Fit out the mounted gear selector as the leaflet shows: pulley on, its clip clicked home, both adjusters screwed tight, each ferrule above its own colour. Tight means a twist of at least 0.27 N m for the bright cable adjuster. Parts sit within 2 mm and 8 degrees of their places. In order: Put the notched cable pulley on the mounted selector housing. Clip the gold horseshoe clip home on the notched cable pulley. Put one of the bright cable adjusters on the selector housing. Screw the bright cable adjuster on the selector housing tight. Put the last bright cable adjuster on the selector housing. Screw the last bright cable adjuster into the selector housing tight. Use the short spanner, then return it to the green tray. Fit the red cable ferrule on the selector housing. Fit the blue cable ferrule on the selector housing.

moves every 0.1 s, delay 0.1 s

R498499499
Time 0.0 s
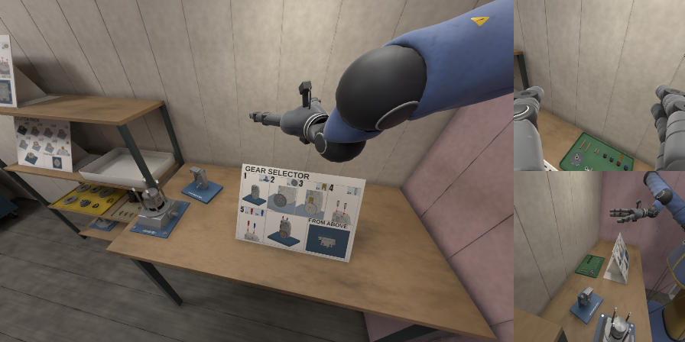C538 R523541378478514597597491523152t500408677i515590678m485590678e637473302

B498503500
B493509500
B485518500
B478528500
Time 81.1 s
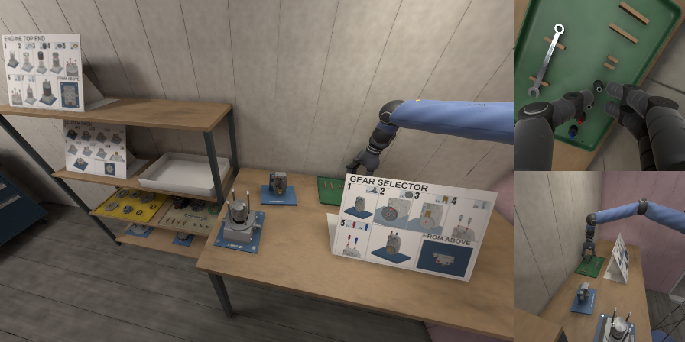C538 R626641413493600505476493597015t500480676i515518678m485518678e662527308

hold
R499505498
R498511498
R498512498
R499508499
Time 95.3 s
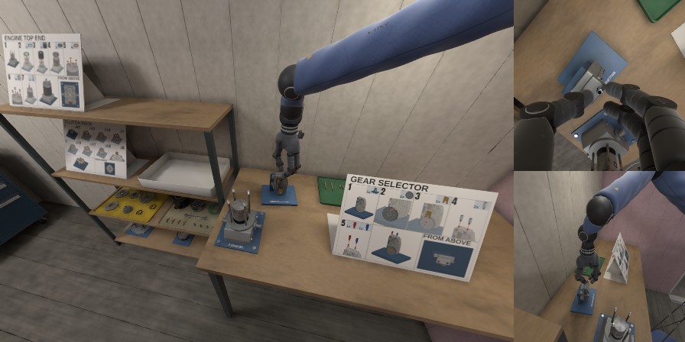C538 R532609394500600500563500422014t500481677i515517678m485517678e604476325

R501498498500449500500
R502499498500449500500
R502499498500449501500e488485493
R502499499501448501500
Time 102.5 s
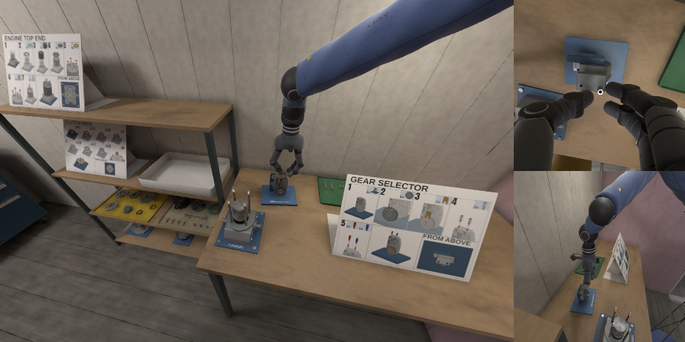C538 R533609394500600500600500509015t500481676i515518678m485517678e598468321

R502502501501449500500
R502501501500452500500t500505500i500494500m500495500e490494498
R501502500500460500500t500505500i500494500m500495500e500503503
R501501501501472500500t500505500i500499499m500495500
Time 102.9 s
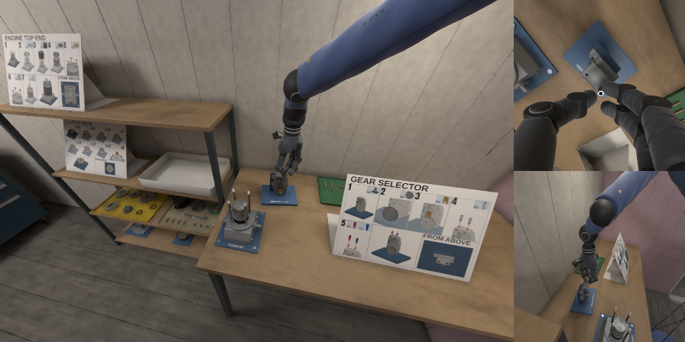C538 R535610394500600500569500572004t500486676i515513679m485512678e593463319

R500501500500486500500t500505500m500495500
R498499499500496500500t500501499i500497498m500499499
Rt500503498i500493498m500498498
hold
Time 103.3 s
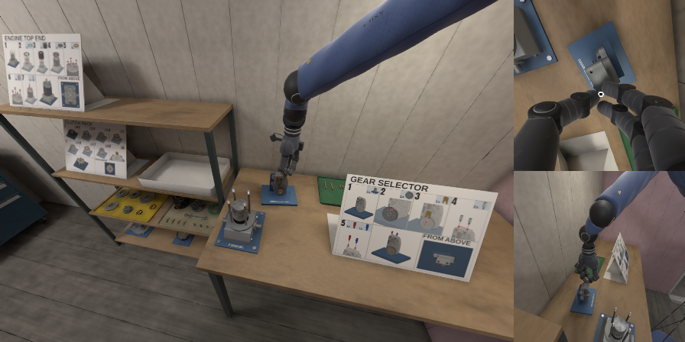C538 R535611394500600500554500584000t500489677i515512678m485508678e592463319

R499499499500506500500i500494499
R498499498500519500500
R497499498500532500500
R496499498500543500500
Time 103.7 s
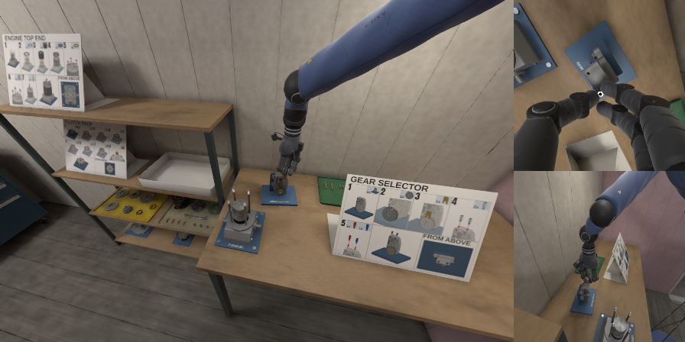C538 R535611394500600500569500572000t500489676i515511679m485507676e594464319

R496499498499549500500t500504498i500494498
R496499498499551500500t500505498m500499500
R495499498500551499500t500506497i500493497m500498499e511518509
R495499499500550499500t500507497i500492497m500497499e509516508
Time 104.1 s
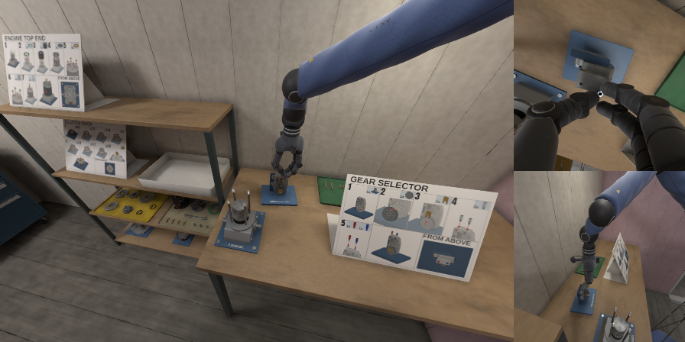C538 R533611394500600500600500509000t500489676i515511679m485506676e601471322

R495499500500550500500e510518509
R496498501499551500500e511519509
R497499501499551500500e510520510
R497499502500551500500
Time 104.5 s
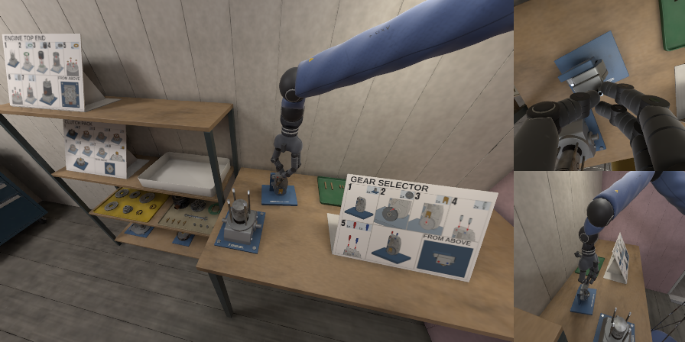C538 R532611394500600500580500440000t500489676i515510679m485505676e606478325

R497498502500552500500t500507497
R498499502499552500500e507519508
R499499502499551499500
R499499502500551499500
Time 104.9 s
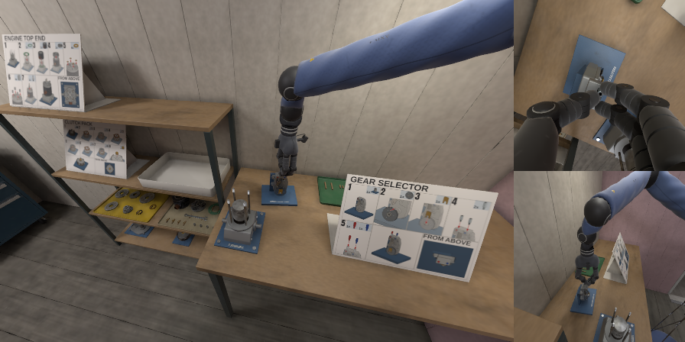C538 R531611395500600500517500401000t500489676i515510679m485504676e610485328

R499498502500552500500
R501498502500552500500e508518506
R501499502499551500500
R501499501499551499500e505516506
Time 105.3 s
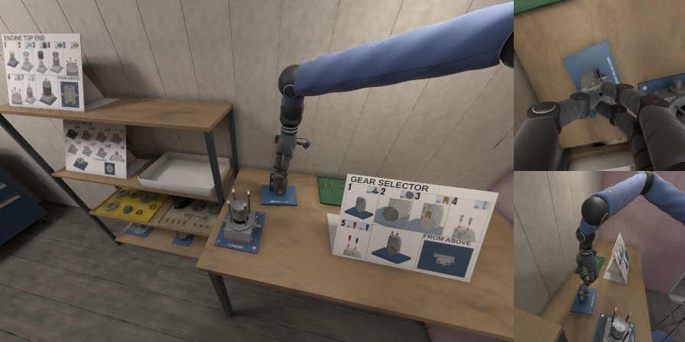C538 R532611397500600500445500417000t500489676i515511679m485504676e613493331

R501499501500551499500
R501498500500552499500
R502498499500551500500e508516503
R502499499500550500500
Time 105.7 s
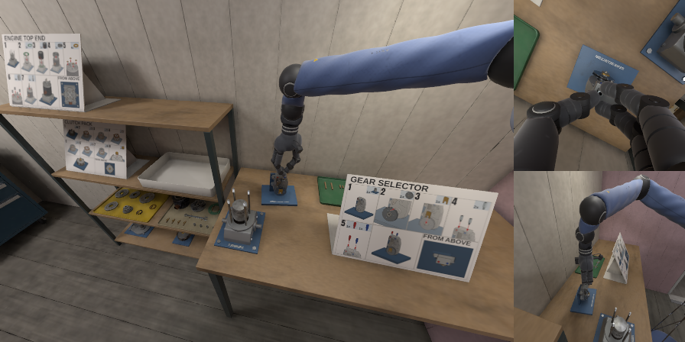C538 R533611397500600500403500476000t500489676i515510679m485504676e616500333

R502498499499550500500e506514503
R502498498499550500500
R501499497500549500500
R501499497500548500500t500505498i500493497e505511502
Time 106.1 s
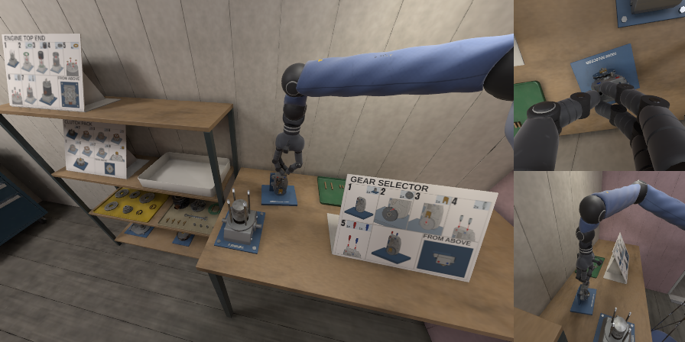C538 R534611397500600500412500548000t500490676i515511679m485504676e620505334

R501498497500543500500t500502499i500497499e500495498
R500498497499536500500t500499500i500501500m500501500
R499496498500521500500t500498500i500502500m500502500
R499496500500506500500t500497500i500503500m500504500
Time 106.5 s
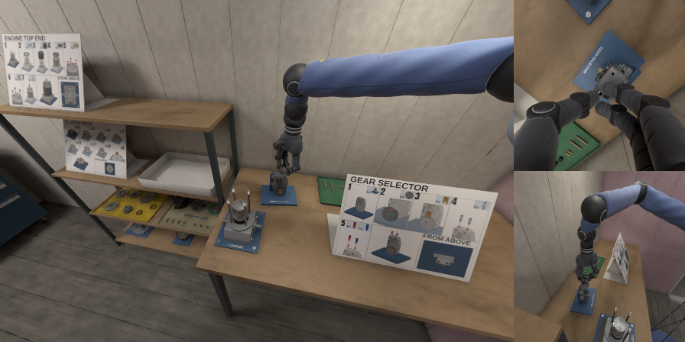C538 R535611396499600500453500588000t500489676i515512679m485505676e621506333

R499495501500489499500t500496500i500504500m500505501
R498496501500475499500t500493500i500506499m500509501
R497497501500463500500t500495501i500504499m500508502
R496498501500455500500i500502499m500507501
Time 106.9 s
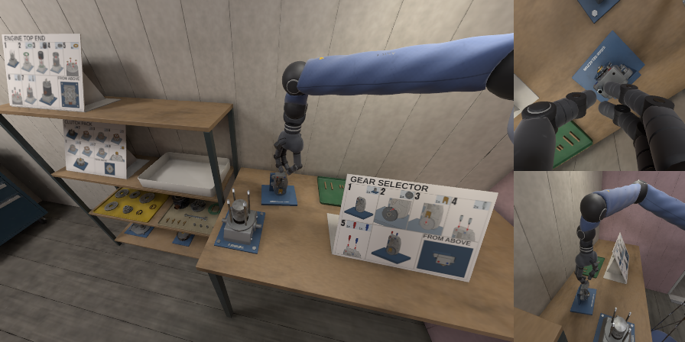C538 R535610397500600500434500575008t500483676i515517679m485511676e620505333

R496498500500451500500m500504501
R496498500501449500500m500503501e492487498
R495498500501449500500e492485497
R495499499500449500500e491486498
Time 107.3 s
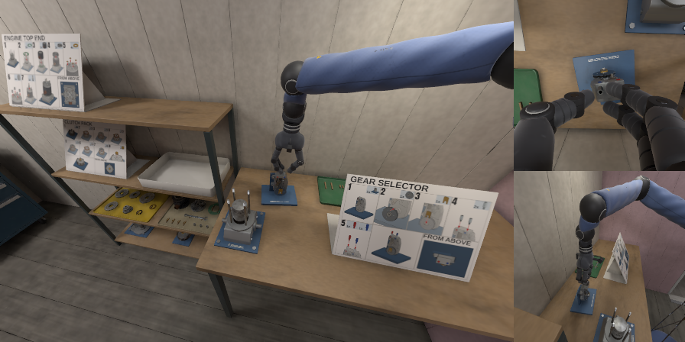C538 R534609397500600500401500514013t500481677i515518678m485517678e618500332

R495499499500449500500e492488498
R496499499501449500500e492487497
R496499498501449500500e492487497
R496498497501448500500e492486497
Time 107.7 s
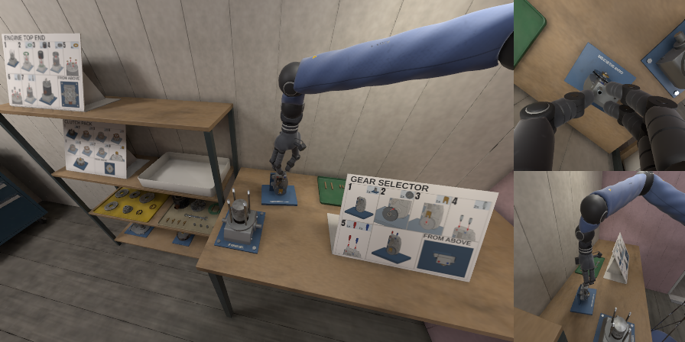C538 R532609397500600500418500442014t500481677i515518678m485517678e614493331

R497499496500449500500e492487497
R497498496500449500500e492486496
R498499496500449500500e492486495
R498498496501449500500e492485494
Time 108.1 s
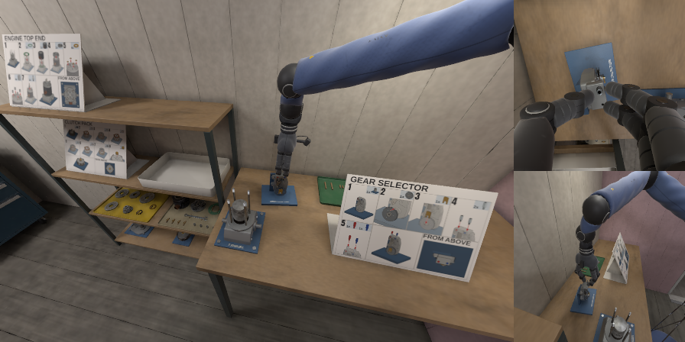C538 R531610396500600499480500402014t500481677i515518678m485517678e610487329

R498499496501449500500e492485494
R499498496501448500500e491484494
R501499496500449500500e491485494
R501498497500450500500e491486494
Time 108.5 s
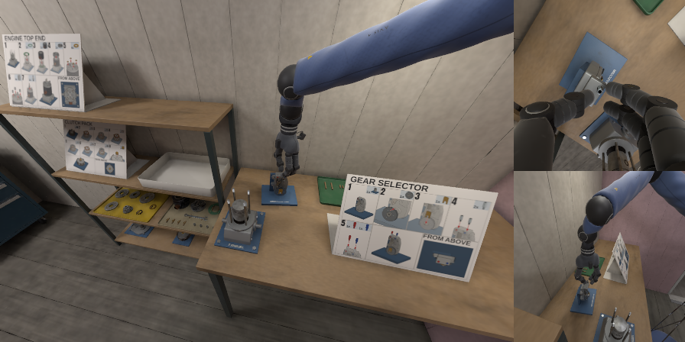C538 R532609395500600500553500415014t500481677i515518678m485517678e606479326

R501499497500450500500
R502499498500448500500e489485493
R502499498500448500500
R502498498501449501500
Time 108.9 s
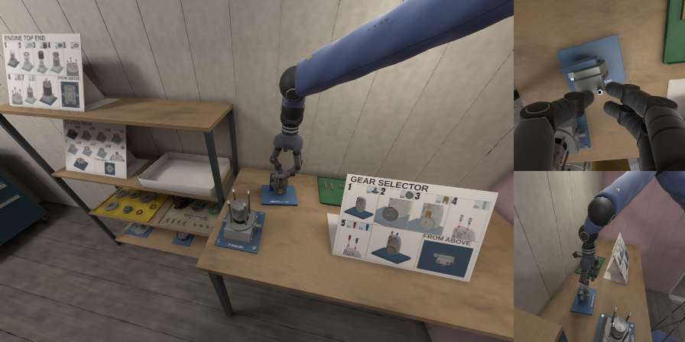C538 R533609394501600500597499474014t500481677i515518678m485517678e601472323

R502499498501450501500t500503500i500497500m500498500e487486494
R502500500500449500500t500506500i500495500m500495500
R501501501500449500500i500495500
R501502501500453500500t500506500i500495500m500495500e494497500
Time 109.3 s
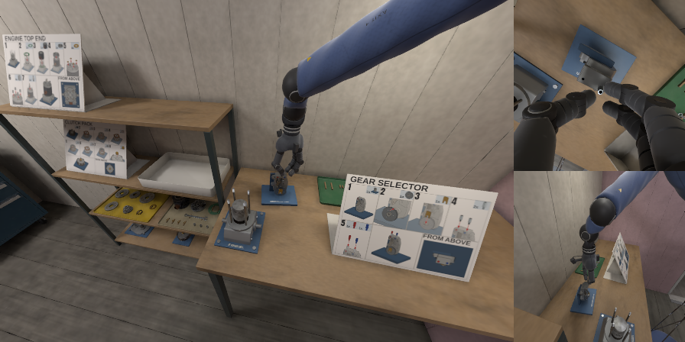C538 R534610394500600500588500547007t500485677i515515678m485515678e595465320

R502502501501460500500t500506500i500495500m500495500e502504503
R501502501501473500500i500499500m500495500
R500501500500488500500t500502499i500499499m500499500
R498499499t500505497i500497498m500499498
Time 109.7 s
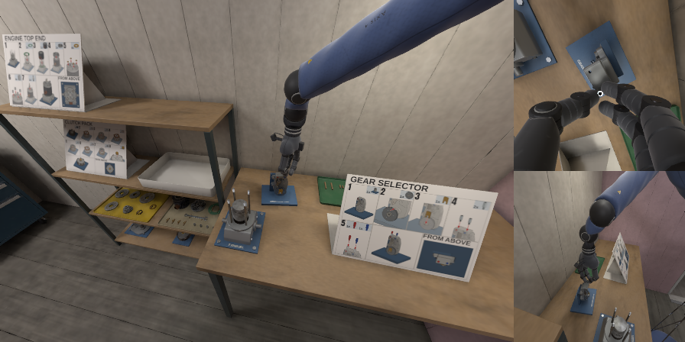C538 R535611394500600500555500583000t500489678i515512679m485509678e594464319

Rt500507496i500493497m500497498
Rt500509495i500492497m500495497
R499499499500507500500t500508496
R498499499500520500500
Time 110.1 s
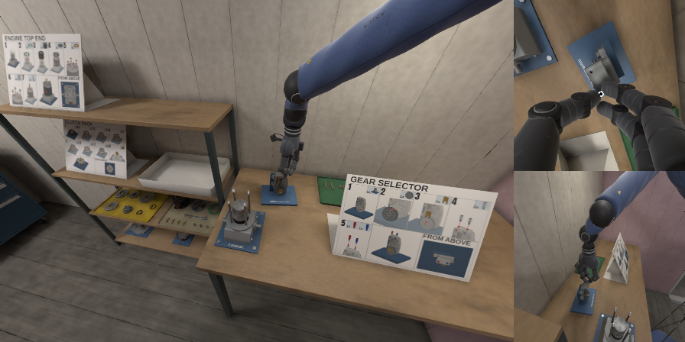C538 R535611394500600500555500583000t500491676i515512678m485506676e593464319

R497498499500533500500t500507497m500499500
R497498498500544500500t500506498
R496498498500550500500t500507497
R496499499500551500500e512518509
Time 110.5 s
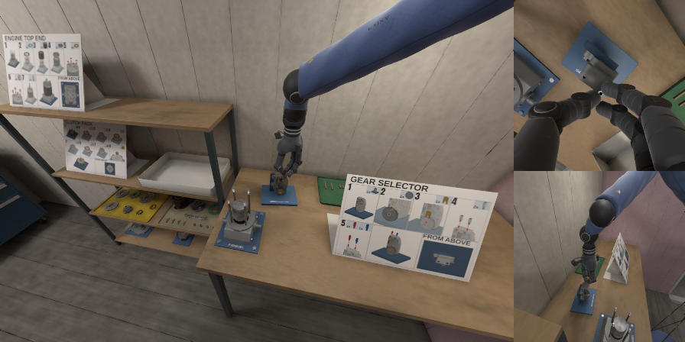C538 R534611394500600500590500544000t500490676i515512678m485506676e599468321

R496498499500551499500
R496498500500551499500
R496499501499552500500
R496499501499551500500e510519509
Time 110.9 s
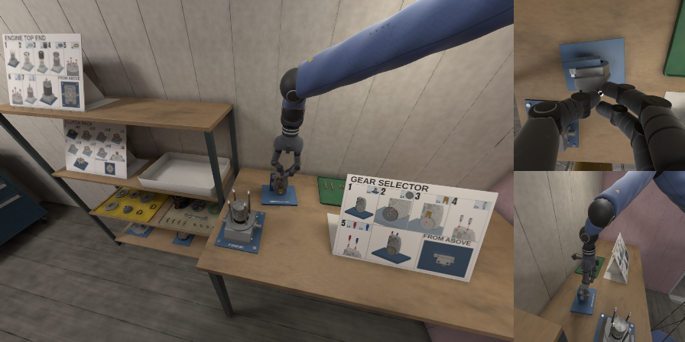C538 R533611394500600500596500471000t500490676i515511678m485506676e604475324

R497498501500550500500e508517508
R497498501500551499500
R498498502500552500500
R498499502500551500500e507519508
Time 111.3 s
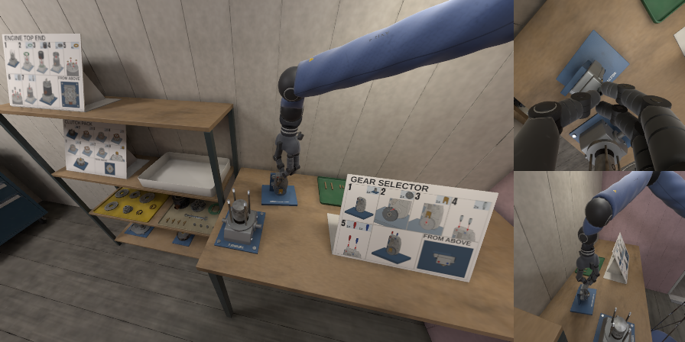C538 R532611395500600500550500413000t500490676i515511678m485506676e608482327

R499498502499550500500
R499498502499550499500
R500499502500551499500e506518507
R500499501500552500500
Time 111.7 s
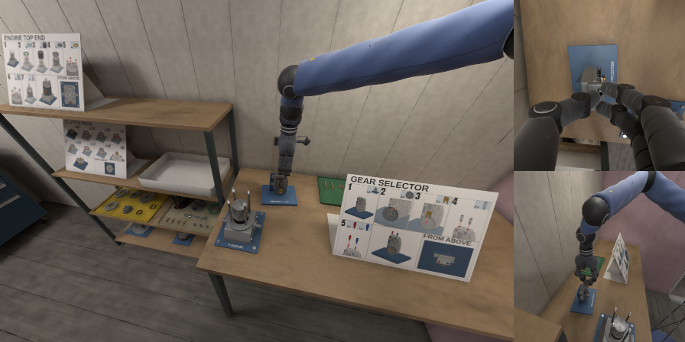C538 R531611396500600500478500402000t500490676i515511678m485505676e612490330

R501498501500551500500e507516505
R501498500499552500500
R501498500499552500500
R502499500499551500500e506516505
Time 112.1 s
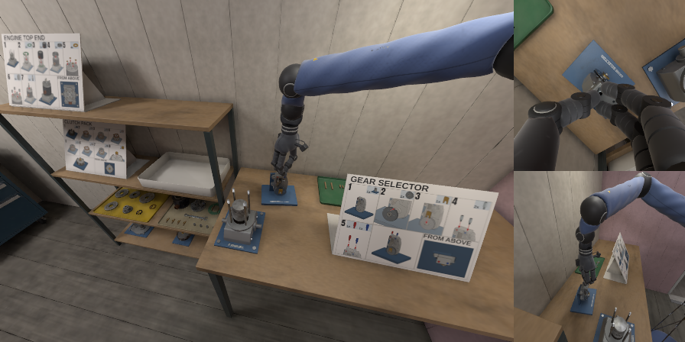C538 R532611397499600500417500444000t500490676i515511678m485505676e615496332

R502498499499551499500
R501498498500550499500i500492497
R501498498500550500500e506515503
R501498498500548500500
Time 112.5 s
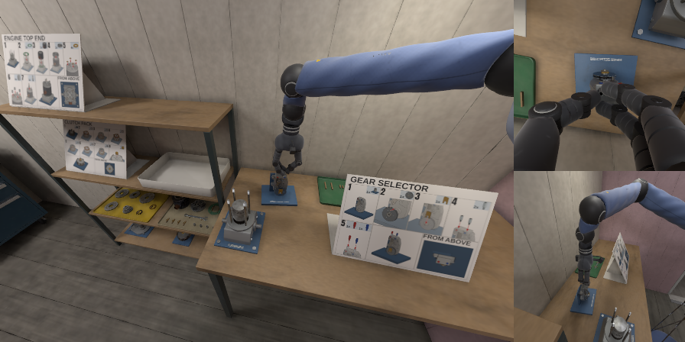C538 R534611397500600500401500516000t500491676i515512678m485505676e618503333

R501498498499545500500
R500498497499544500500t500506497i500493497e503507501
R500498497500540500500t500503499i500497499e498488496
R500498497500535500500t500499500i500501500m500501500
